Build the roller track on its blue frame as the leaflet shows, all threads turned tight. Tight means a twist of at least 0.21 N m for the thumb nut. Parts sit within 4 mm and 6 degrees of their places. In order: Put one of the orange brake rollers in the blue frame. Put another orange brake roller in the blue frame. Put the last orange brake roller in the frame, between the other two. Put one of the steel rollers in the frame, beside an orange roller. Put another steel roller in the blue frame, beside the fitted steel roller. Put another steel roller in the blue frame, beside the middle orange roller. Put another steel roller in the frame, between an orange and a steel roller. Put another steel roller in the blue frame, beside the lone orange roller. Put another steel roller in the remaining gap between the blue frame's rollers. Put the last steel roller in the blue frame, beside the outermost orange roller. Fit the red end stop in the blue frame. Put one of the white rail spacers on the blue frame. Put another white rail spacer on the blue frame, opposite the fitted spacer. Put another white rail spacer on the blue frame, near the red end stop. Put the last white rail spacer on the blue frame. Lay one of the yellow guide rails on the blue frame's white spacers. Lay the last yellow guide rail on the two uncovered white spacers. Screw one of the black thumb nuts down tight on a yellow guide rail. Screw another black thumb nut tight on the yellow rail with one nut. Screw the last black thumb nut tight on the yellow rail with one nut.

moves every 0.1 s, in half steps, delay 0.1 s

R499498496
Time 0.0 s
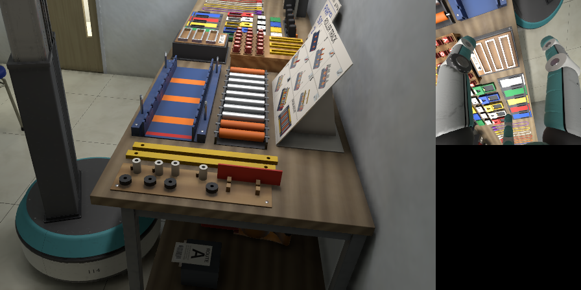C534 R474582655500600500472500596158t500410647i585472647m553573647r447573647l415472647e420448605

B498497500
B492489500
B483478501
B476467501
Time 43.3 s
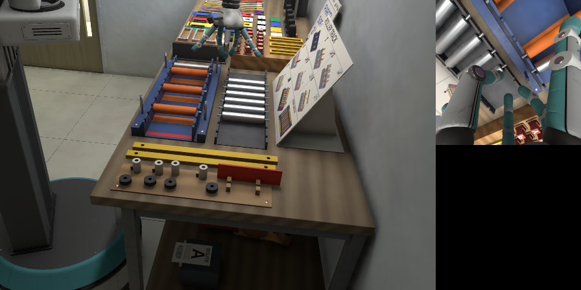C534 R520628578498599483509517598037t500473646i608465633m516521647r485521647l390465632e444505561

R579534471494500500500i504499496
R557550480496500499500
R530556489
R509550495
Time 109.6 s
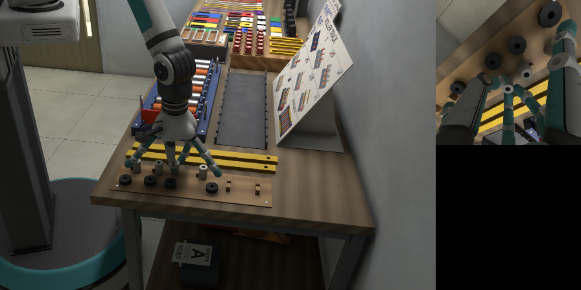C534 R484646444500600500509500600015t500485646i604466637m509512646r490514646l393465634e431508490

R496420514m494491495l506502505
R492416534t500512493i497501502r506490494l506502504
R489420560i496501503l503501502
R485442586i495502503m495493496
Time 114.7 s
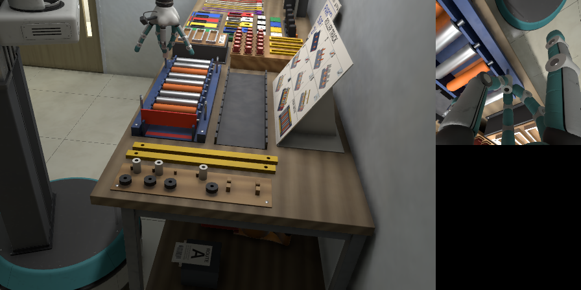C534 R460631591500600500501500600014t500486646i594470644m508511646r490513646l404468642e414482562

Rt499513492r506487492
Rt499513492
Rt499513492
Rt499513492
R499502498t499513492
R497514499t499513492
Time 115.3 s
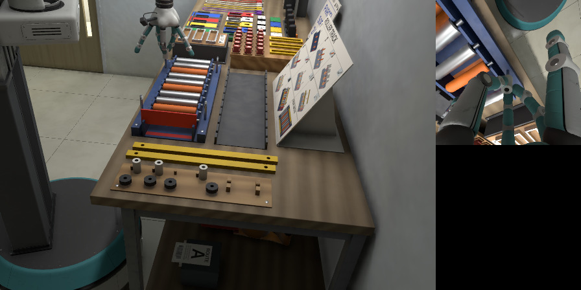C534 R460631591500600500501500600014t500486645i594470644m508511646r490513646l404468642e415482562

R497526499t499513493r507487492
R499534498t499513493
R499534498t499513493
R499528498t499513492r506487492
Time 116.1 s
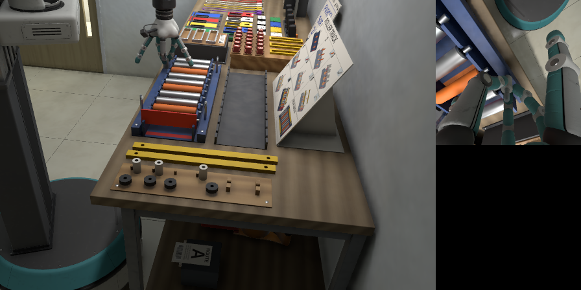C534 R460641591500600500501500600014t500486646i594470644m508511646r490513646l404468642e421487566

Rt499514492
Rt499509495m498496498r504491495
Rt500502499m500499500r501498499
Rt500499500m500501500r500501500
Rm500501500
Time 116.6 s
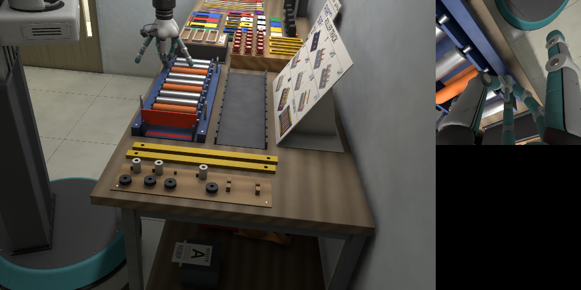C534 R460641591500600500501500600015t500485646i594470644m509511646r490513646l404468642e421487566

Rt500499500m501501500r499500500
Rr499501500
Rt500497500m502503500r497503500
Rt500492500i508497495m504506500r495506500l493498495
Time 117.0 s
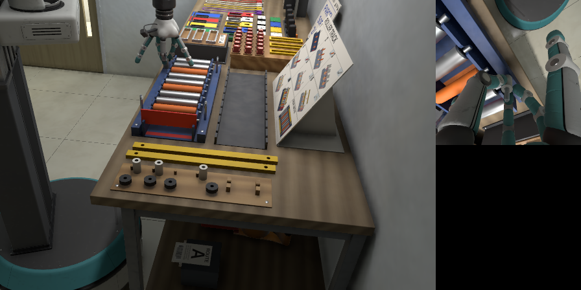C534 R460641591500600500501500600018t500483646i594470644m510512646r490515646l404468642e421487566

Ri510496493m504506500l488496491
Ri509497493m503505500r498503500l488496491
Rt500499500i508498494l491497492
Ri510497492l494498494
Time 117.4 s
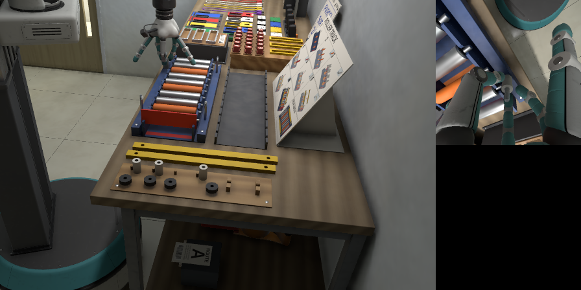C534 R460641591500600500501500600032t500476646i602467638m513518646r485520646l394465635e421487566

R499492496i509497493r500500501
R499474496
R498456492l493498494
R499446477
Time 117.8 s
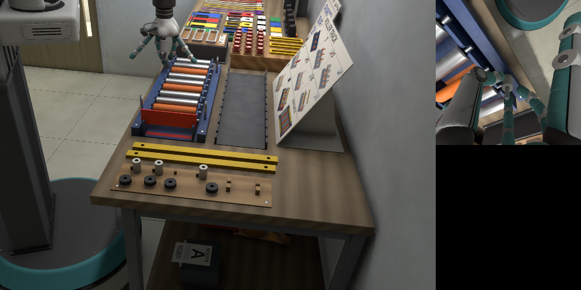C534 R460637590500600500501500600033t500476646i611464631m514519646r485520647l392465634e418484564

R498448454i502499498l496499496
R499466423l497499497
R499484398
R500494387l498499498
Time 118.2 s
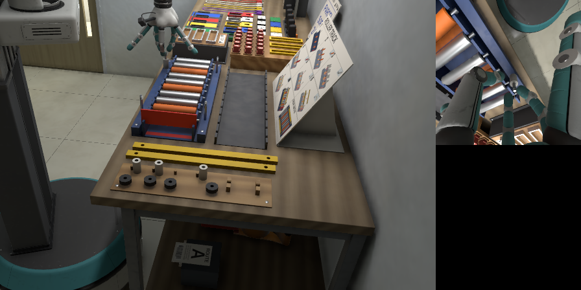C534 R460629581500600500501500600033t500476646i612463630m514519646r485520647l389464631e413479557

R500498387l497499498
R498500385
R498500385l499500499
R500498385
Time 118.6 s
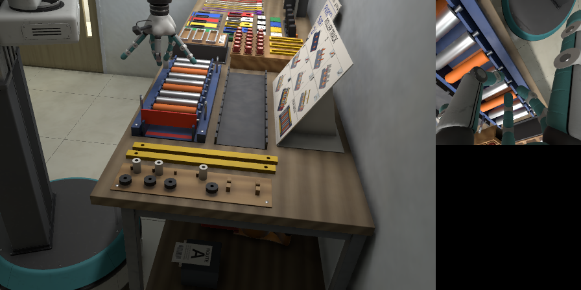C534 R460629558500600501501499600033t500476646i613463629m514519646r485520647l388463630e411477546

R498500385
R498500385
R500500387
R500500387
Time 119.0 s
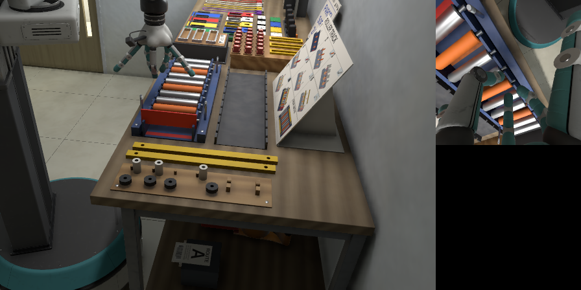C534 R460629534500600501501499600033t500476646i613463629m514519646r485520647l387463629e411477536

R500500387
R500500385
R500498385
R498500385
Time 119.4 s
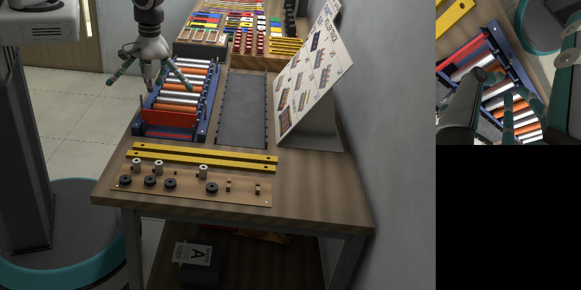C534 R460629507500600501501499600033t500476646i613463629m514519646r485520647l387463629e412478523

R500500387
R502500386
R500500387
R498500387
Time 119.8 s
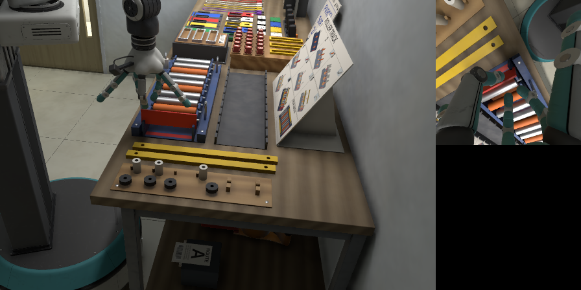C534 R460629486500600501501499600033t500476646i613463629m514519646r485520647l387463629e413481515

R498500387
R499500389
R501508395
R499522408
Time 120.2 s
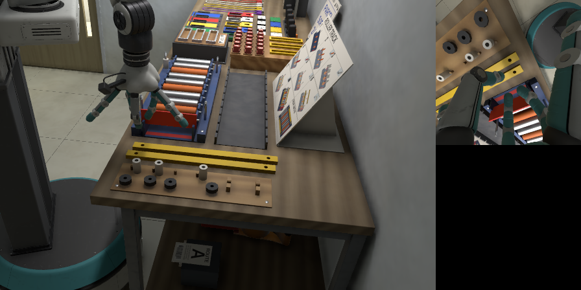C534 R460629461500600501501499600033t500476646i613463629m514519646r485520647l387463629e414486504

R498534427
R498544454
R500542479
R498524494
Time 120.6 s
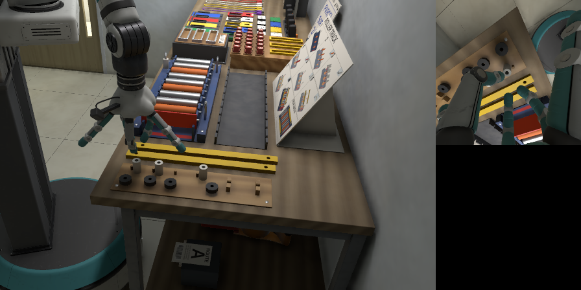C534 R460636445500600501501499600033t500476646i613463629m514519646r485520647l387463629e417494493

hold
R499498503
hold
hold
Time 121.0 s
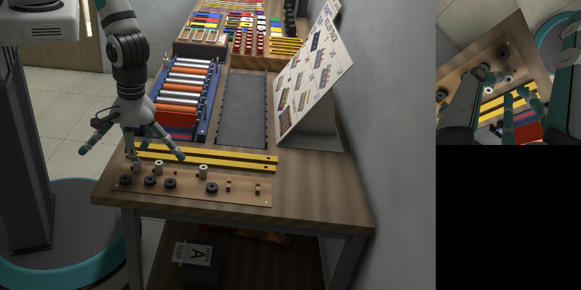C534 R460639444500600500501500600033t500476646i613463629m514519646r485520647l387463629e418496491

hold
R497498505
hold
hold
hold
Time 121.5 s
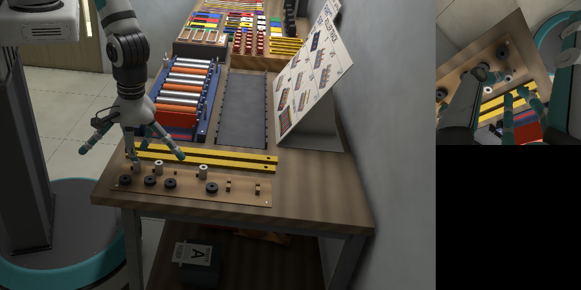C534 R460639445500600500501500600033t500476646i613463629m514519646r485520647l387463629e418496491

R501516502
R501534502
R499538503
R498530501
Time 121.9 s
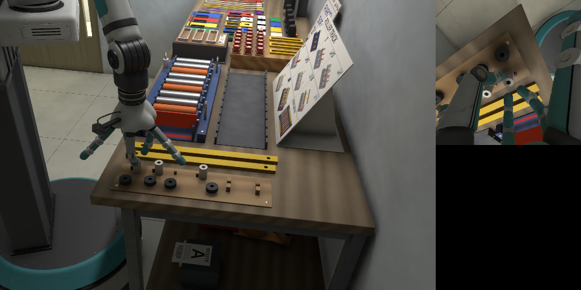C534 R460644445500600500501500600033t500476646i613463629m514519646r485520647l387463629e420498490

R498514501
R498504501
hold
hold
Rt500503500m499498500r502497499
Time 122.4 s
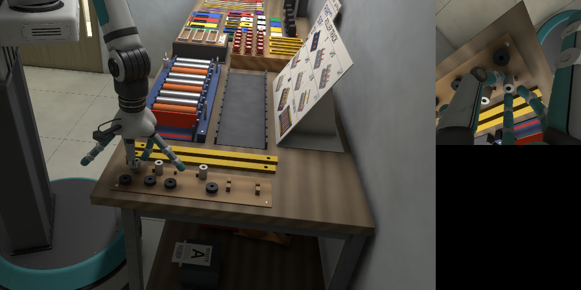C534 R460647445500600500501500600033t500476646i613463629m514519646r485520647l387463629e421501488

Rt500507500m497495500r503495499
Rt500505500m495493500r503496500
Rt500505500m497497500r503497500
Rt500505500m497496500r503497500
Rt500504500r503496500
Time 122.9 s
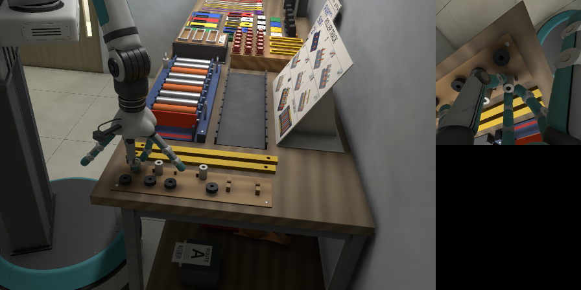C534 R460647445500600500501500600020t500482647i613463629m510514646r489516647l387463629e421501488

Rt500504498i499501501m498497498r502497498
Rt500510494i497501503m494492495r505493495l505501504
R499486503t500513491i493502506m492489492r507491493l506502505
R499466503t500511493m494491494r506492495l506502505
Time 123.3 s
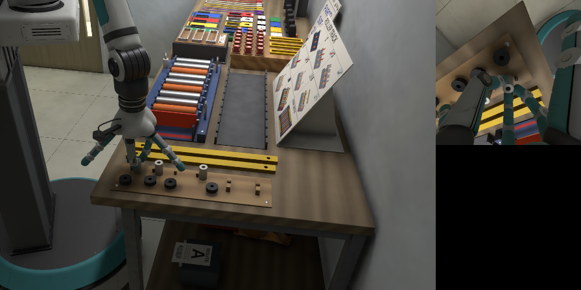C534 R460647445500600500501500600016t500485646i612464630m509513646r490513646l388464630e421501488

R499442504t500509495i494502505m495491495r505494496l506502505
R501424510t500510495i494502505m494491495r506493496l506502505
R506416527t500511494i494502505m494490494r507492495l506502504
R516418552500502500500i494502504l506502504
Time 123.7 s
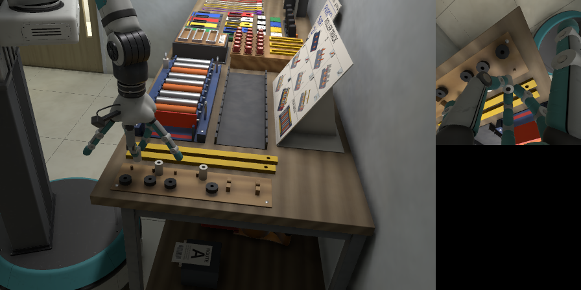C534 R461634446500600500501500600015t500485646i604466637m509513646r490513645l397466637e416491496

R525436578t500511494i497501502r506493495l506502504
R530462597500504500500t500512493m493490493r507492495l507502504
R533484607t500513492i496501502m492489492r508492494l507502504
R537496610503504501500t500514491m492488492r508491493l506502503
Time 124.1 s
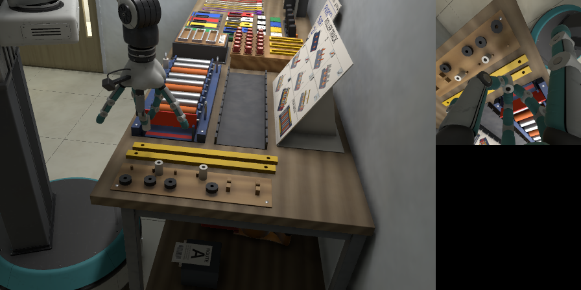C534 R466623464500600499503501600014t500485646i600467640m509513646r491512646l404469642e414484509

R537498610503504501500t500513493i496502502m493489493r508492494l506502503
R535500611502504499500t500514492i496502502m492488492r509491493
R534498609501504497500i496502502m492488492
R534498609502504499500i495501502m491488492
